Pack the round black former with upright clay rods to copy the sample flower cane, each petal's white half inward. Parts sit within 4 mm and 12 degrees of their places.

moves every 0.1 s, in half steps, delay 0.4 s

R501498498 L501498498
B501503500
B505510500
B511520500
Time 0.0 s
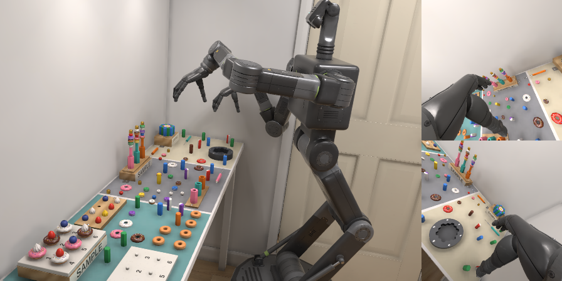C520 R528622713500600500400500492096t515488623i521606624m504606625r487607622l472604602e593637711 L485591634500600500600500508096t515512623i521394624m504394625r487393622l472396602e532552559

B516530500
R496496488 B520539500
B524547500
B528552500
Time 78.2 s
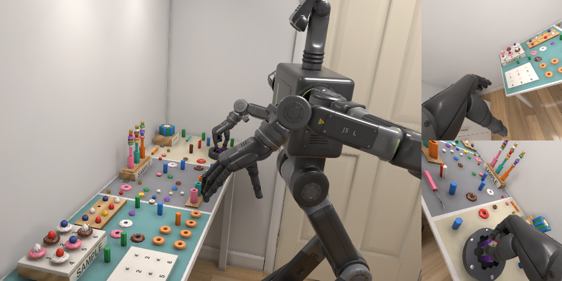C520 R522661682502600500404502471005t516532625i516559626m507545563r490543556l478542551e610615655 L518595437500600500600500508096t515512623i521394624m504394625r487393622l472396602e617562422

Rt500497500i500503500
Rt500497500i499505500m500499504r500498504l500499503
Rt500499499i499504499
Rm499499508r500498507l501498506
Rt500501500r500500504
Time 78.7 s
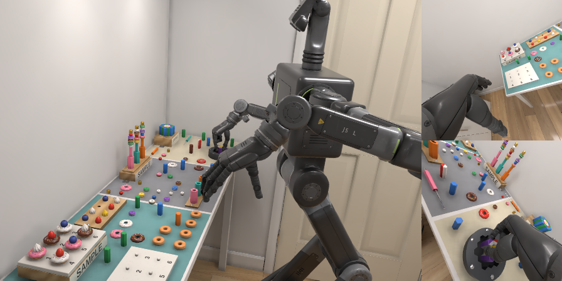C520 R522662682502600500404502471008t515530625i516561626m507545563r490543556l478542551e610616655 L518595437500600500600500508096t515512623i521394624m504394625r487393622l472396602e617562422

R498492499m500501504r500500504l500500503
R498482499m500500502r500500502l500500502
R498464499i500499500m500500502r500500502
R495446497m500500502r500500502
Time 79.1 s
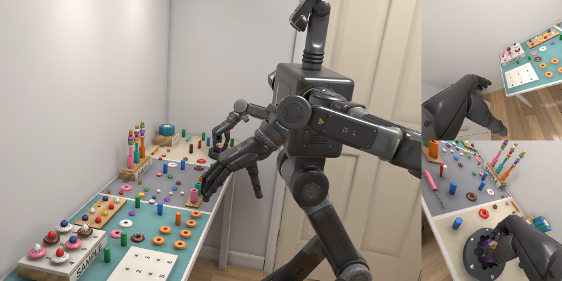C520 R522662682502600500404502471011t515528624i515565625m507543568r490541560l478540554e610616655 L518595437500600500600500508096t515512623i521394624m504394625r487393622l472396602e617562422

R485444482m500500502l501500501
R475460461r500499501
R462480436500502500500
R449492412
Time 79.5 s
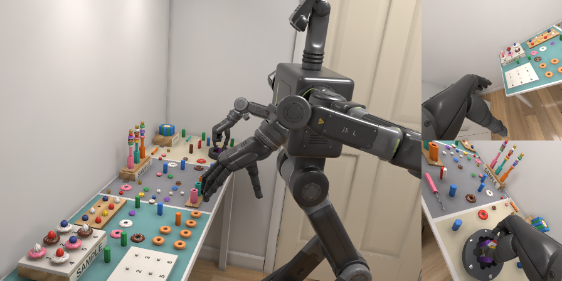C520 R522656681502600500404502472011t515529625i515566625m506543572r490541564l478539558e611614657 L518595437500600500600500508096t515512623i521394624m504394625r487393622l472396602e617562422

R437496393
R430498384e454534495
R430498382499502502500e441540492
R431500380e432540489
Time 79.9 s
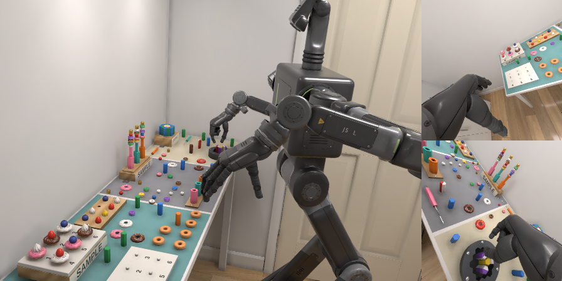C520 R518649674502600500404502472011t515529625i515565625m506543574r490540566l479539559e610613658 L518595437500600500600500508096t515512623i521394624m504394625r487393622l472396602e617562422

R431500380e420540486
R430498382e410542478
R430500382499502502500e404546465
R430500382e399544450
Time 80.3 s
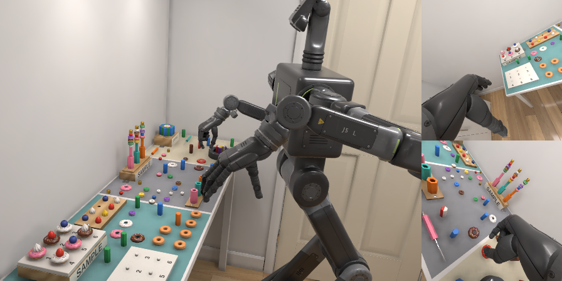C520 R504649650502600500404502473011t515529625i515565625m506543574r490540566l479539559e600620657 L518595437500600500600500508096t515512623i521394624m504394625r487393622l472396602e617563422

R431500380e398542437
R431498380e400534426
R431500380500502500500
R430500382
